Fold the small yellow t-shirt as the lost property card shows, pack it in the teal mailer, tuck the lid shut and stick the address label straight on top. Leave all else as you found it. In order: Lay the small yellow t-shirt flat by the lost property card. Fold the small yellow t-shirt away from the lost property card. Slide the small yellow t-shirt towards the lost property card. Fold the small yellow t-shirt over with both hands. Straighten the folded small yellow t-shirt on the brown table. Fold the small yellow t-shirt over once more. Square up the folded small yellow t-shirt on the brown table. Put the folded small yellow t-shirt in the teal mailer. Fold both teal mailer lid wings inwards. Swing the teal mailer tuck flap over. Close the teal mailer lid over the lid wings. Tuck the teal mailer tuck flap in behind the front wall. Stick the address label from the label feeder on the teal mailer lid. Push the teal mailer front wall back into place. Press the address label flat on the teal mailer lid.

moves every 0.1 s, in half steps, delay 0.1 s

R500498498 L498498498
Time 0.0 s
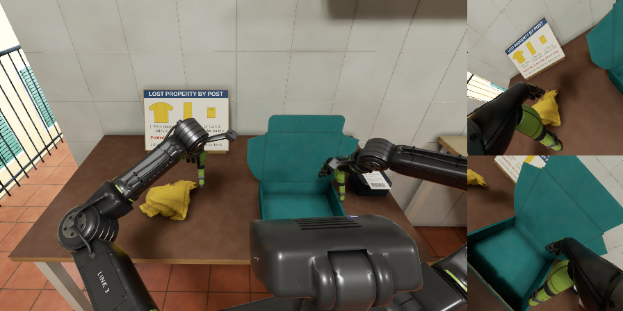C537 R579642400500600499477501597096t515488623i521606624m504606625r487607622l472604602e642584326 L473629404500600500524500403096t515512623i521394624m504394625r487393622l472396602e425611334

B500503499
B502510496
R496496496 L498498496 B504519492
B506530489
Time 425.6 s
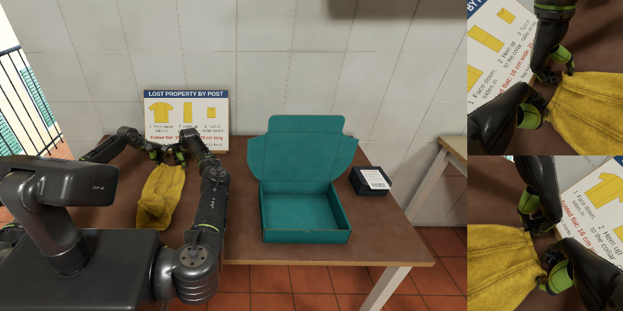C537 R439688484503600496441505580034t515522624i521571625m504571625r487572622l472574609e486639399 L413686482497600496439495421000t514450620i520442625m504447623r487448622l472447609e364642400

R502498496
hold
hold
R500500496
hold
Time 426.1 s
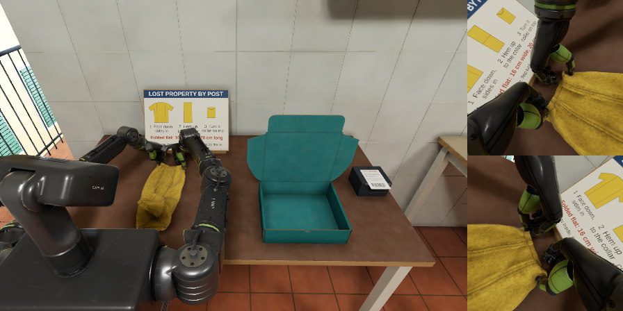C537 R439688484503600496441505580034t515522624i521571625m504571625r487572622l472574609e486639399 L413686482497600496439495421000t514450620i520442625m504447623r487448622l472447609e364642400

R502502496
R502502498
R500502498
R500502496r500497500l500497500
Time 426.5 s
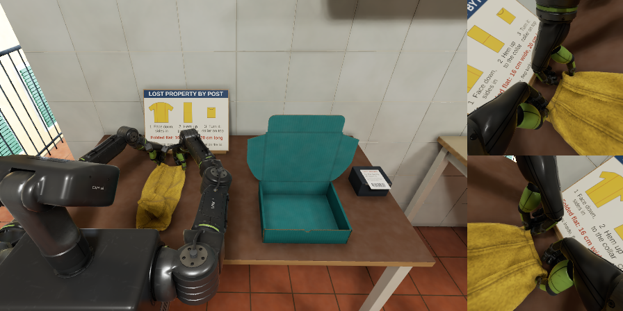C537 R439689484503600496441505580034t515522624i521571625m504571625r487572622l472574609e486639399 L413686482497600496439495421000t514450620i520442625m504447623r487448622l472447609e364642400

R500502496t500509499i500496500m500498500r500495500l500495500
R502502496t500502500i500498500r500498500l500498500
R502502496t501514497i500493498m500496499r500497500l500497500
Rt502525492i499486496m500492498r500496500l500496500
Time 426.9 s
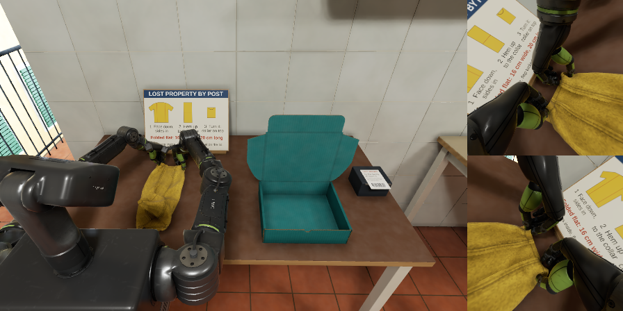C537 R439689484503600497441505580028t515526624i521569625m504569625r487568622l472570609e486640399 L413686482497600496439495421000t514450620i520442625m504447623r487448622l472447609e364642400

Rt503526491
R500502496t501512496i500493499r500496500l500496500
R500500496t500499502i500499501r500496500l500496500
R502500496t500495503i500500501m500500501r500496500l500496500
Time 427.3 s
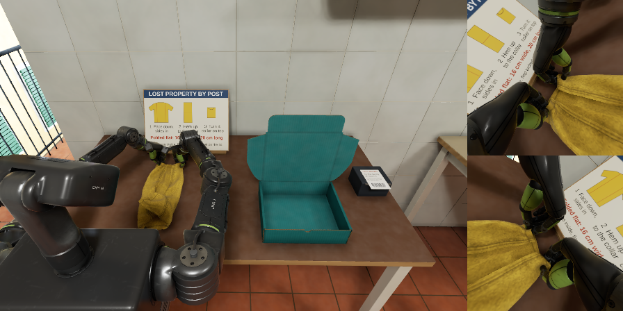C537 R439690484503600496441505581001t516544619i521560623m504562623r487564622l472566609e487640399 L413686482497600496439495421000t514450620i520442625m504447623r487448622l472447609e364642400

R500502496t499493503
Rt499493503i500501501r500497500l500497500
R502504496t499493503m500500501
Rt499493503i501502501
Rt500492502i501503501m500501501r500501500l500502500
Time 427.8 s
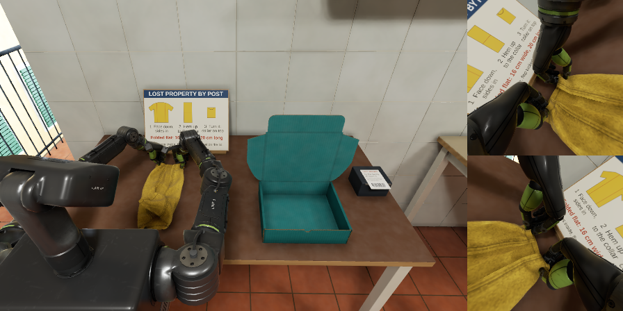C537 R439689484503600497441504580006t516540622i520560624m504562625r487559622l472561609e487640399 L413686482497600496439495421000t514450620i520442625m504447623r487448622l472447609e364642400

Rt500490502i500505501m500503500r500506500l500506500
R502504496t499488502i500506501m500505500r500508500l500508500
Rt499489502r500507500l501507500
R502504496t499489502i500505501
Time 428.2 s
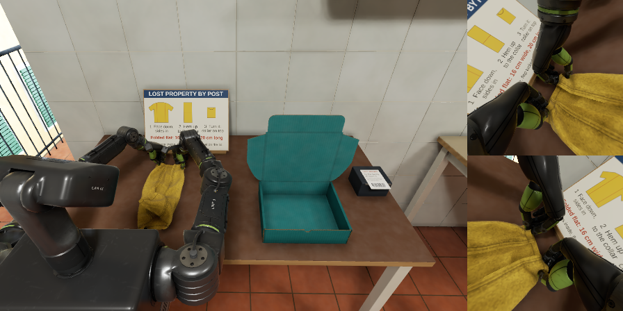C537 R439689484503600497441504580017t515533623i521564625m504566625r487565622l472567609e487640399 L413686482497600496439495421000t514450620i520442625m504447623r487448622l472447609e364642400

Rt500493502i500502501m500498501r500499500l500499500
R504504496t500498501i500501500m500501500r500495500l500495500
R504504496t501508499i500496499m500499500l500494500
Rt502516496i500491498m500497499r500496500
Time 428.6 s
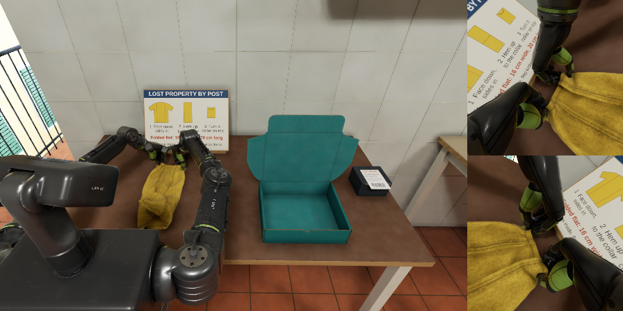C537 R439689484503600497441505580022t515529624i521566626m504566625r487564622l472566609e487640399 L413686482497600496439495421000t514450620i520442625m504447623r487448622l472447609e364642400

R502502496t502520494i500489497m500495498
Rt503528488i499485495m500492497r500498500l500499500
Rt504527485i499484493m500491496r500498500l500498500
R502500496t504524487m500493498r500498500
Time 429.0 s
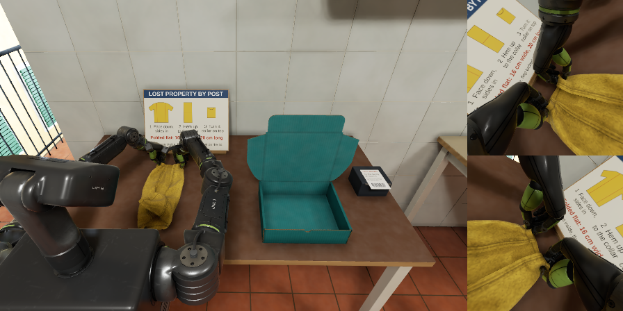C537 R439690483503600496441505580000t516545620i521559624m504560623r487561622l473563609e487640399 L413686482497600496439495421000t514450620i520442625m504447623r487448622l472447609e364642400

Rt504520489i500484494r500497500l500497500
R502502496t503516492i500486495m500498500
Rt502512495i499487496m500499500r500497500l500497500
Rt501505498i499491497m500500501
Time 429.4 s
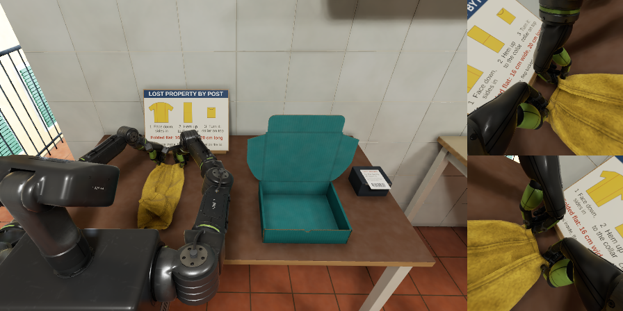C537 R439689483503600497441504581000t516548619i522559624m504557622r487558622l472560609e488640399 L413686482497600496439495421000t514450620i520442625m504447623r487448622l472447609e364642400

Rr500498500l500498500
Rt502508497i499489497
R502504496t502512495i499487496m500498500
Rt504524487i498480492m501494498
R503504494t505529482i498477490m501492497r500499500l500499500
Rt506529481i499476489
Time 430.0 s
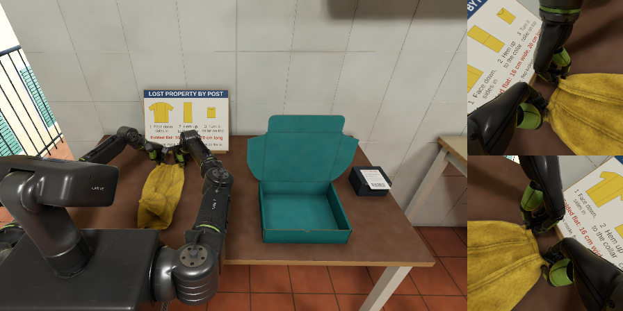C537 R439689483503600497441504580000t514548620i520559625m504556623r487556622l472558609e488640399 L413686482497600496439495421000t514450620i520442625m504447623r487448622l472447609e364642400

Rt506529481m500492496r500498500l500498500
hold
Rt506529482i498476489
hold
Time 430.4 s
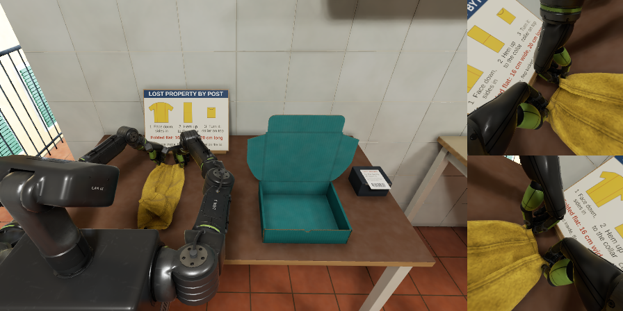C537 R439689483503600497441504580000t514549619i521558625m504556623r487554622l472556609e488640399 L413686482497600496439495421000t514450620i520442625m504447623r487448622l472447609e364642400

Rm501491497l500499500
Rt506529481r500499500
Ri497475489l500499500
Rm500490496r500498500l500499500
Ri497474488
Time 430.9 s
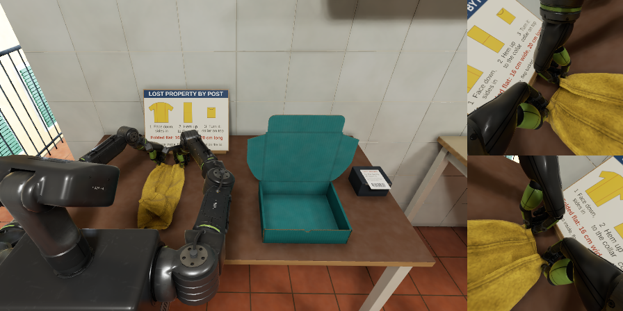C537 R440689483503600497441504581000t515550620i522558625m504555624r487553622l472555609e489640399 L413686482497600496439495421000t514450620i520442625m504447623r487448622l472447609e364642400

Rt507530481m501490495l500499500
Rt508530480i499473488
R502504496
hold
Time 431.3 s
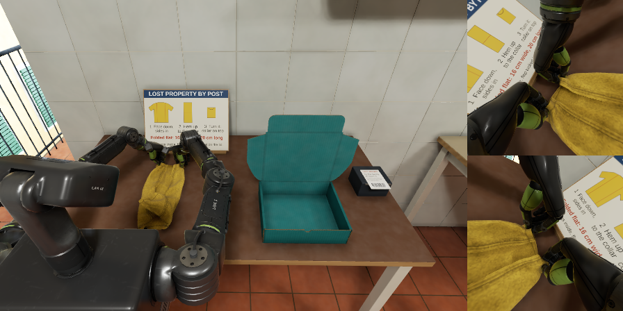C537 R440689483503600497441504581000t514550620i522558626m504555624r487551622l472554609e488640399 L413686482497600496439495421000t514450620i520442625m504447623r487448622l472447609e364642400

Rr500499500l500499500
Rt507531480
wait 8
R501496492i497474487 L498496496
R501484488 L498494496502500500500
R500470486502500502500 L495488494504500498500
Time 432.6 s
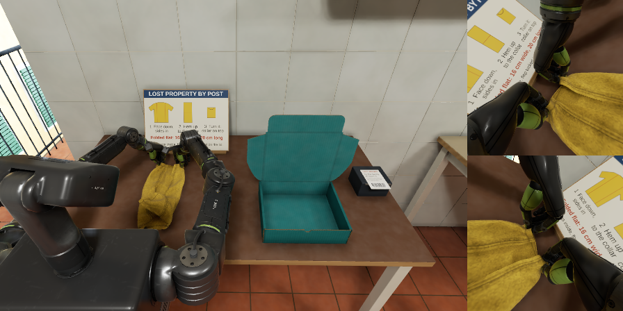C537 R440689483503600497441504581000t514550620i522557626m504555625r487550622l472553609e489640399 L413686482497600496439495421000t514450620i520442625m504447623r487448622l472447609e363642400

R500460484504500504500 L495480489506500497500
R502454482507500505500 L494466483506500495500e463492494
R502450478507500505500 L496456478507500493500e459490495
R503452475509500507500 L495450474509500493500
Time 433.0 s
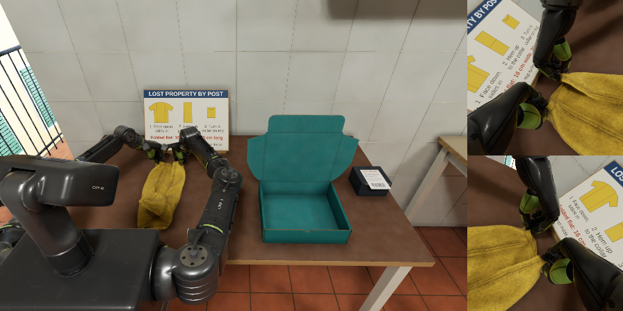C537 R440683480501600499441502581000t514551620i523557626m504556625r487550622l472553609e496639398 L412683481499600499439498421000t514450620i520442625m504447623r487448622l472447609e357642399

R503456473509500507500 L497454472509500493500
R503458472509502507500 L497456470509500491500
R502458468511502509500 L496458466509498491500
R502462464511502509500 L496462462511498491500
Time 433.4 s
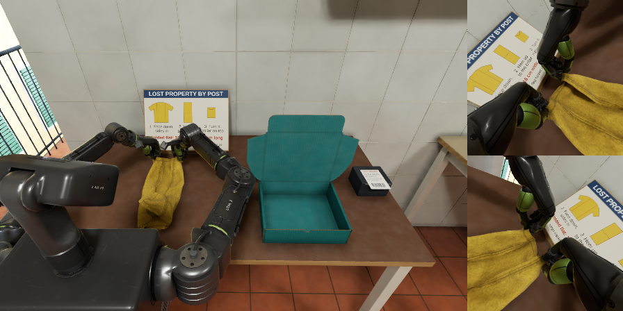C537 R440673475496600506442493581000t513551620i523557626m504556625r487550622l472553609e506637396 L411672476505600507439508421000t514450620i520442625m504447623r487448622l472447609e347641396

R502464462511502509500 L498466460511498491500
R502468460513502509500m500489494e542496481 L498470460511498491500
R501472458513502509500 L497472458513498490500
R501474456513502511500 L497474456513498490500
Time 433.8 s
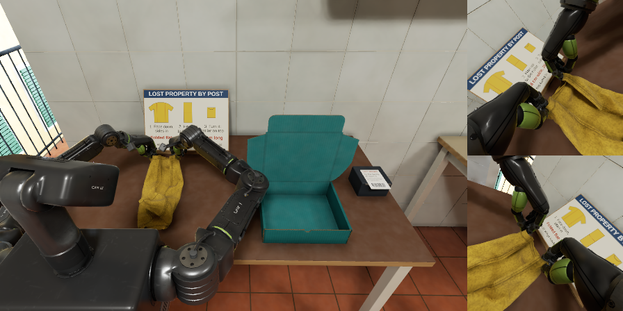C537 R440665468490598516444481581000t513551620i523557626m504556625r487550622l472553609e516637392 L411665468511598516442519421000t514450620i520442625m504447623r487448622l472447609e338643392

R501476454513502511500 L497476454513498490500
R501480458513502509500 L497480456513498490500
R500482462511502509500 L498484462511498491500
R499488470509502507500 L499488470507498493500
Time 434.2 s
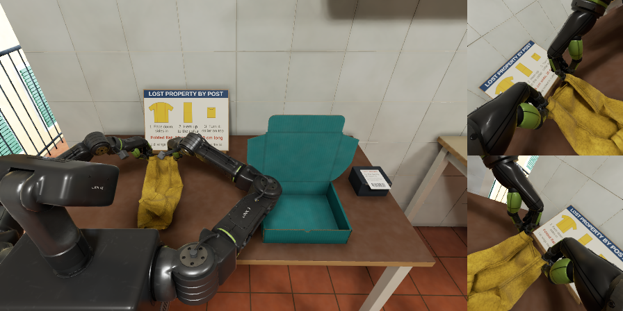C537 R440661460484596525446470579000t513551620i522557626m503556625r487550622l472553609e524638386 L411660460517595525444530423000t514450620i520442625m504447623r487448622l472447609e329645387

R499492476506502503500 L499492476506498495500
hold
L501498494
R500498498
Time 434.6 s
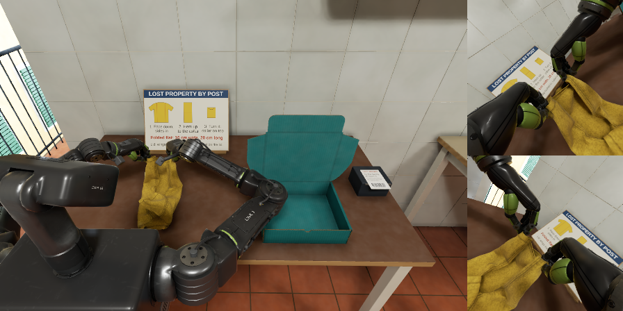C537 R440659454480593531449463578000t513551620i522557626m503556625r487550622l472553609e527640384 L411658455521593531447537424000t514450620i520442625m504447623r487448622l472447609e326647384

hold
hold
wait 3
B499500500
B490500500
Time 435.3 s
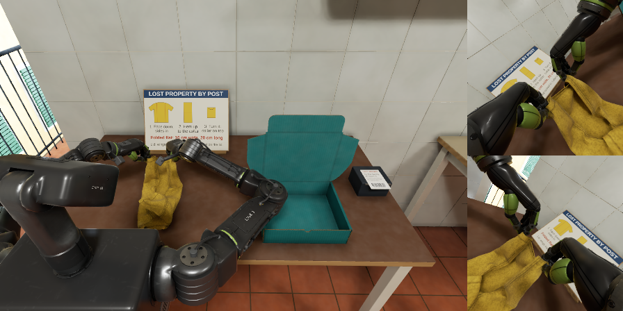C537 R440659454480593530449464578000t513551620i522557626m503556625r487550622l472553609e527640384 L411658455521593531447537424000t514450620i520442625m504447623r487448622l472447609e326647384

B474500500
R501494490502500502500 B459501500
B450501500
B447500500
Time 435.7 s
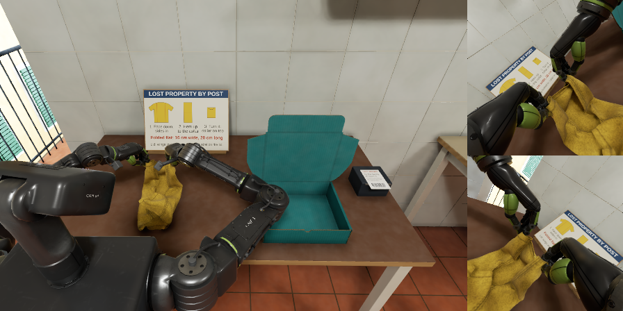C537 R440659445480593530449464578000t513551620i522557626m503556625r487550622l472553609e528640374 L411659446521593530447537424000t514450620i520442625m504447623r487448622l472447609e326647375

B452500500
B464501500
B480501499
hold
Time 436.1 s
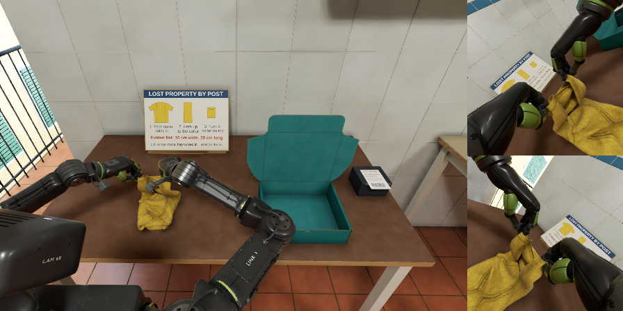C537 R440658425480593531449463578000t513551620i522557626m503556625r487550622l472553609e527640354 L410657425521593531447537424000t514450620i520442625m504447623r487448622l472447609e326647355

hold
hold
hold
hold
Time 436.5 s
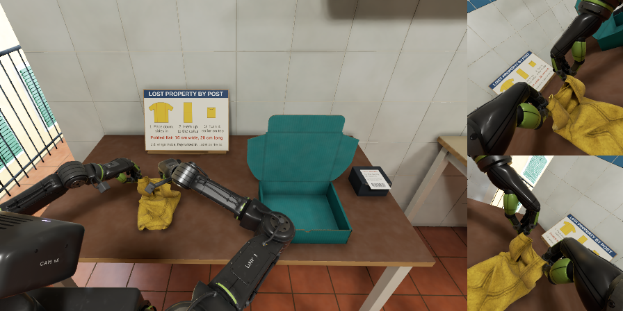C537 R440659424480593530449463578000t513551620i522557626m503556625r487550622l472553609e527640353 L411659424521593530447537424000t514450620i520442625m504447623r487448622l472447609e326647354

hold
hold
hold
hold
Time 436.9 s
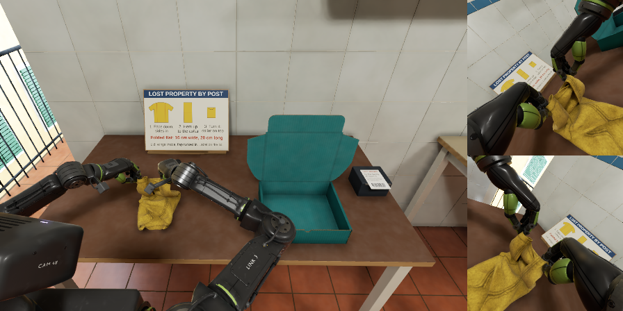C537 R440658423480593531449463578000t513551620i522557626m503556625r487550622l472553609e527640352 L410658423521593531447537424000t514450620i520442625m504447623r487448622l472447609e326647353

L500498498
hold
R501498494502500502500 L499500492502500500500
R500502486504502504500 L498502486504498498500
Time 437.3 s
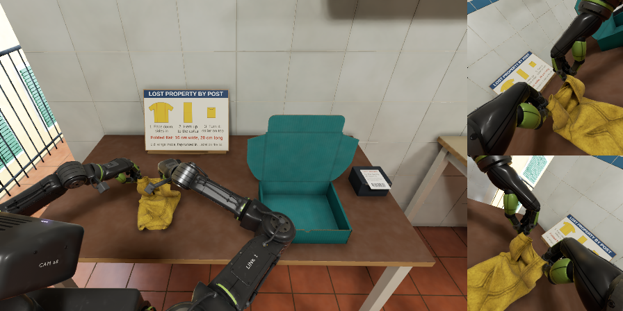C537 R440659423480593531449463578000t513551620i522557626m503556625r487550622l472553609e527640353 L410658423521593531447537424000t514450620i520442625m504447623r487448622l472447609e326647353

R500506478506504503500 L498506478508496495500
R501508472511504505500 L497512472509496493500
R502512468513504507500 L498518466511496491500
R500516464513506509500 L498520466511494491500
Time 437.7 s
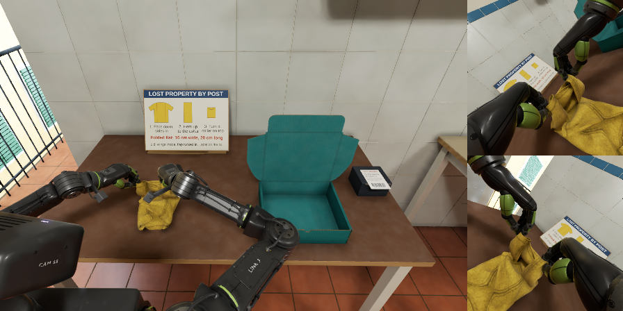C537 R440660419478591536452458577000t513551620i522557626m503556625r487550622l472553609e530643350 L410660420523591535450542425000t514450620i520442625m504447623r487448622l472447609e323650350

R500520464513506509500 L498520466511494493500
R500522466511504507500 L498522466511496493500
R502524468511504505500 L498526466511496493500
R501526470511504505500 L496528468509496495500
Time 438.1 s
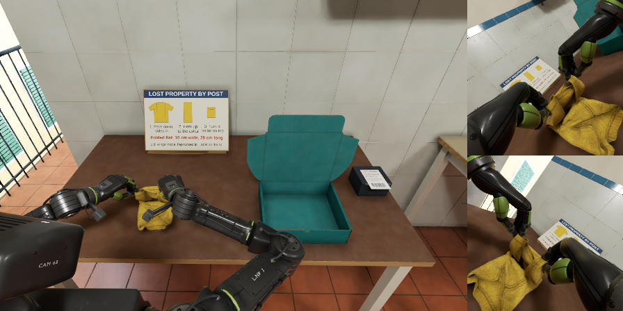C537 R440665412474585546458447574000t513551620i522557626m503556625r487550622l472553609e533651345 L410665412527585545456553427000t514449620i520442625m504447623r487448622l472447609e319658344

R501528470509504505500 L497528472509496495500
R501530472507504505500 L499528474508496495500
R501532476506502503500 L499530474506498495500
R500532478504502502500e504524481 L499532476506498497500
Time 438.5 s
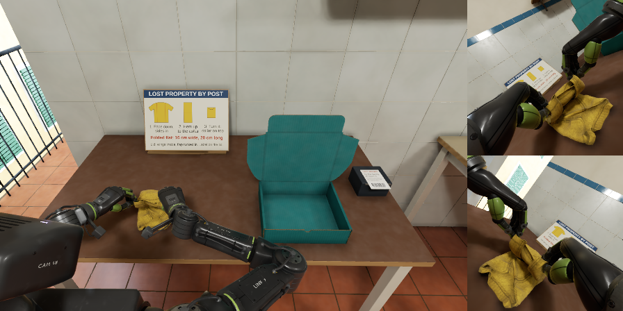C537 R440671406472581552462441571000t513551620i522557626m503556625r487550622l472553609e535659339 L410671406529581551460559430000t514449620i520442625m504447623r487448622l472447609e317665337

R500530480504502502500e502520484 L500532480
R498528482 L500528484502498498500
R498524486502500502500 L501522488
R499518490 L501518490502500500500
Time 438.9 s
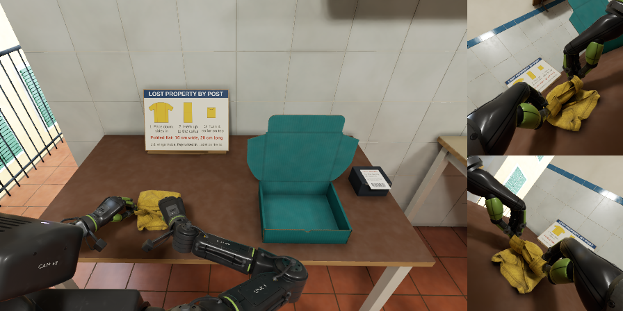C537 R440678402472579554463439570000t513551620i522557626m503556625r487550622l472553609e535664335 L409678403530579553462561430000t514449620i520442625m504447623r487448622l472447609e317671332

R501512494 L499512494502500500500
R502504496500502500500 L500504496
R500500498
hold
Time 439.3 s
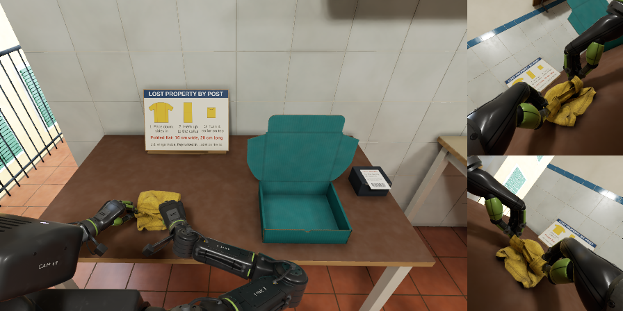C537 R440680401472579555464439570000t513551620i522557626m503556625r487550622l472553609e535666334 L410680402530579554462562431000t514449620i520442625m504447623r487448622l472447609e317673330

hold
hold
hold
R500498500
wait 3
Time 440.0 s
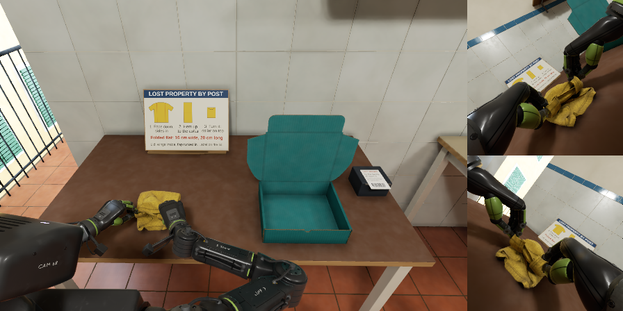C537 R440680402472579555464439570000t513551620i522557626m503556625r487550622l472553609e535666334 L410680402530579554462561431000t514449620i520442625m504447623r487448622l472447609e317673330

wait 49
R501498494504500502500 L499498494502500498500
R501498490506500503500 L497500490506500497500
R502500486509500505500 L496502486509498495500
R502500482511500505500 L496502484511498495500e495514474
R504502479511500505500 L498502482511500495500
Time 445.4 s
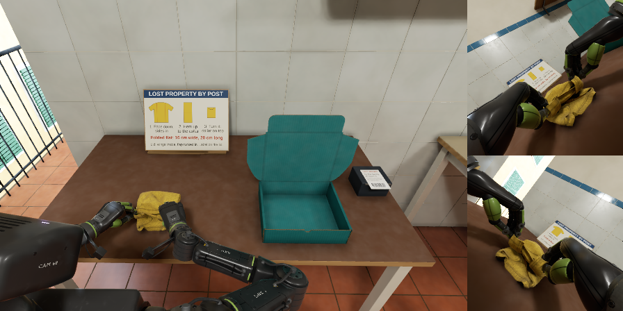C537 R440680401471577557465436568000t513551620i522557626m503556625r487550622l472553609e536668331 L409680401531577556463564433000t514449620i520442625m504447623r487448622l472447609e316675327

R504502481511500505500 L498502482511500495500
R502502486509500505500 L496502484509500495500
R501500490506500503500 L499500490506500495500
L500498496
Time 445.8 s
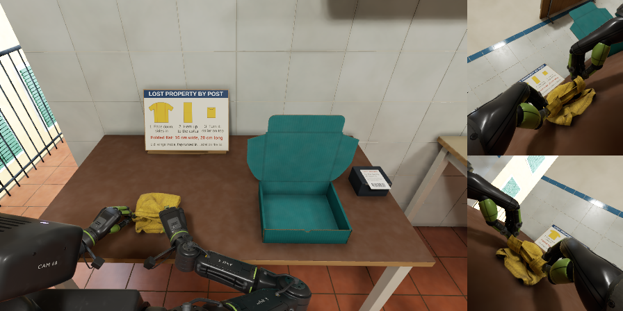C537 R441681397468571563468430563000t513551620i522557626m503556625r487550622l472553609e537672326 L409681398534571562466571438000t514449620i520442625m504447623r487448622l472447609e315678321

L500498498
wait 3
L500498500
R502496500 L498498500500498500500
L498496502
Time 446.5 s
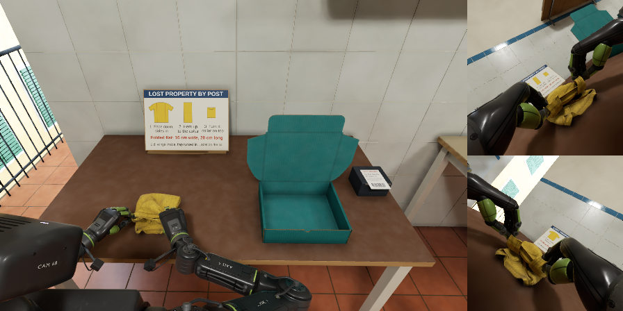C537 R441681396467570564468428562000t513551620i522557626m503556625r487550622l472553609e537672325 L409681397535569563467572439000t514449620i520442625m504447623r487448622l472447609e315679320

R504494502502502500500 L498494502500498500500
R504494504 L496494502500498500500
R504494504500502500500 L496494502500498500500
R504494502 L496494502500496500500
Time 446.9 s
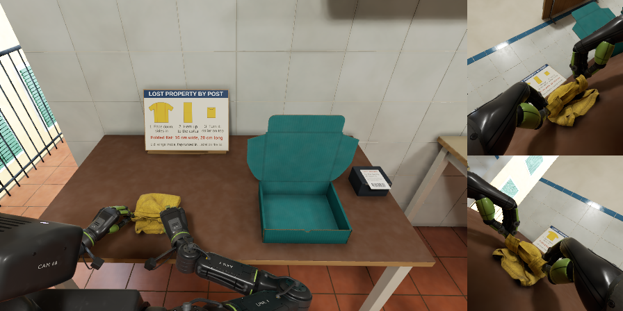C537 R442680397468569565469428562000t513551620i522557626m503556625r487550622l472553609e537672325 L408680398533570564468572438000t514449620i520442625m504447623r487448622l472447609e315679320

R504494502500504500500 L496494502
hold
R500496500 L498496500
hold
hold
